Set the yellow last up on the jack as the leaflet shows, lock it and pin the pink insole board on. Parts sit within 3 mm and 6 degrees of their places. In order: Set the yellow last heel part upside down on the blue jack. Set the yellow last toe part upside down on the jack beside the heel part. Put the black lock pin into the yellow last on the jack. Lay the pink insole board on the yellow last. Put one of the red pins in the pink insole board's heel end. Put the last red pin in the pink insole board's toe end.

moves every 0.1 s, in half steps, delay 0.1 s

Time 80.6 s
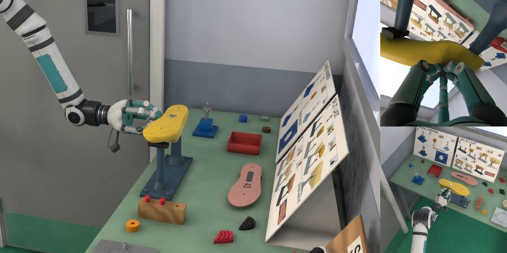C522 R479628570597499477521458589013t500484646i513496647m508511646r491512647l484495647e368540576

Rt500500499m500500499r500500499l500500499
Rt500500499i500500499m500500499r500500499l500500499
Rt500497499i503499499m502503499r498502499l497499499
Rt500491500i511496499m506508500r494508499l493497499
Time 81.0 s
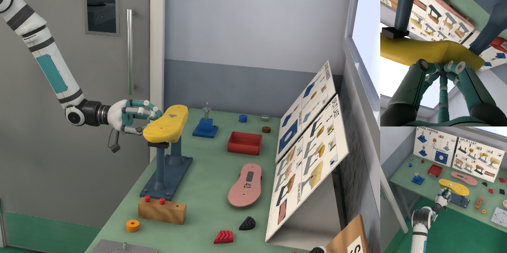C522 R479628570597499477521458589016t500482646i514496646m508512645r490513646l483495646e368540576

Rt500490501i513496500m508510501r494508500l493497500
Rt500494501i509497501m505507502r496506501l495498501
Rt500499501i503499501
hold
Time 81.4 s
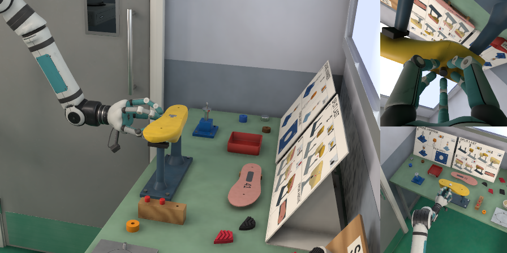C522 R479628570597499477521458589035t500474646i525492646m515520646r485520646l476492646e368540576

Rt500501500
hold
R490498500
R473498504
R463496506502500506500
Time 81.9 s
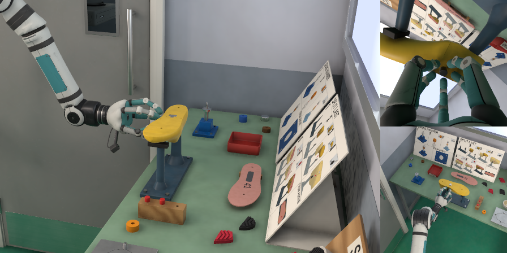C522 R477628570597499477521459589035t500475646i524492647m515521647r485521647l476492647e367539577

R465494505506498520500
R471490501512500535500
R473486492518508551500
R472480488523514557500
